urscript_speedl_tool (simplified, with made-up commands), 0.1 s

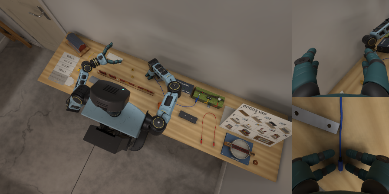R 69 1296 534, 3 100 -4, -82 0 -58, 21, tips 19 -19 109, 19 18 109, -19 18 109, -19 -18 109. L -214 991 584, 86 7 51, 46 35 -82, 112, tips 19 66 131, 19 -66 131, -19 -66 131, -19 66 131. Base. Camera 1294, 1 97 25, 100 -1 0

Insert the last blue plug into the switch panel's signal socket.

right: speedl(in_tool([-0.002, -0.001, 0.018, 0.00, 0.00, 0.00]), a=5)
right: rq_move(208)
right: set_thumb([0.000, 0.000, 0.000])
right: set_index([0.000, 0.000, 0.000])
right: set_middle([0.000, 0.000, 0.000])
right: set_ring([0.000, 0.000, 0.000])
left: speedl(in_tool([0.000, 0.000, 0.000, 0.00, 0.00, 0.00]), a=5)
left: rq_move(0)
left: set_thumb([0.000, 0.000, 0.000])
left: set_index([0.000, 0.000, 0.000])
left: set_middle([0.000, 0.000, 0.000])
left: set_ring([0.000, 0.000, 0.000])
set_base([0.000, 0.000, 0.00])
